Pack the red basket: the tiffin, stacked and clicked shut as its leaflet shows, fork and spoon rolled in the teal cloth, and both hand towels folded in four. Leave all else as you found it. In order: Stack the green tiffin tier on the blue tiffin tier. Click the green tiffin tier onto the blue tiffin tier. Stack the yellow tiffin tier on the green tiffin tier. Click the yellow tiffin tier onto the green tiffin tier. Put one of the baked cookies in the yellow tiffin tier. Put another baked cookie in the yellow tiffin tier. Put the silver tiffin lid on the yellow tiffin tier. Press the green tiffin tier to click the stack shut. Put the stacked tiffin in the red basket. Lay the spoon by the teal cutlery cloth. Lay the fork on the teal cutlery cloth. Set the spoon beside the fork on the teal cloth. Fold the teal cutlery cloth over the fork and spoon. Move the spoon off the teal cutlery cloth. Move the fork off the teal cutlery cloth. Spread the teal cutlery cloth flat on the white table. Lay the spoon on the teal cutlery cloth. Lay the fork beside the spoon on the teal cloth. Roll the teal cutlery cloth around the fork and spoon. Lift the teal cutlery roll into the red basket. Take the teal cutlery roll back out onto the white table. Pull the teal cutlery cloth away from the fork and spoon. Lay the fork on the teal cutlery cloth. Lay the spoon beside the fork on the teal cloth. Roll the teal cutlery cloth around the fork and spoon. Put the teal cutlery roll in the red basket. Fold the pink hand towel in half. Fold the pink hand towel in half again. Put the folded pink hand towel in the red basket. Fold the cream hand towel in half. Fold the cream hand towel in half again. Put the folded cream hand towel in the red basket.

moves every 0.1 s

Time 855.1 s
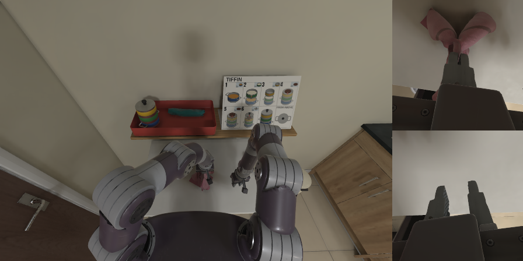C548 R563725340500600500598500519029e562598332 L513703352500598522600498507002e488592305 E500548

L496504533507503492500
L496507535508504492500
L497508534509504492500
L498508533509504492500
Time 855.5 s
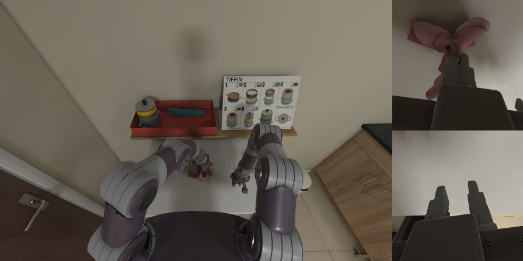C548 R563725340500600500598500519029e562598332 L512706368513594532599486500002e484597311 E500548

L498510532509503492500
L497513532509501494500
L496517531509500496500
L497520529508500497500
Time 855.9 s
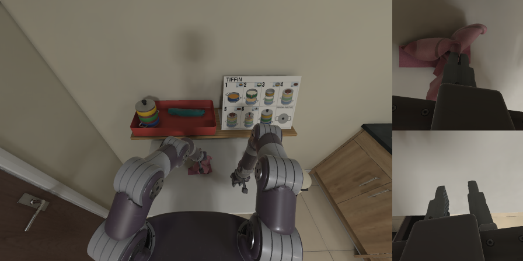C548 R563725340500600500598500519029e562598332 L511713381520588543598480497002e483604319 E500548

L497521528508500498500
L498522527508500498500
L499523526508500498500
L499524524507499498500
